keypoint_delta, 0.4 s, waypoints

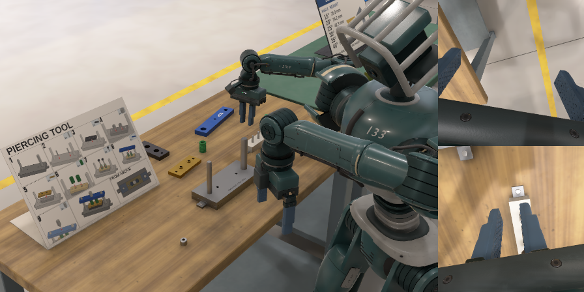R 93 917 1723, -3 100 -6, -82 1 57, 22. L 118 754 1000, 0 100 0, 37 0 -93, 110. Base. Camera 1052, 0 51 86, 100 0 0

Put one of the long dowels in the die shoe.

R518556540491501496503500510 L500500500
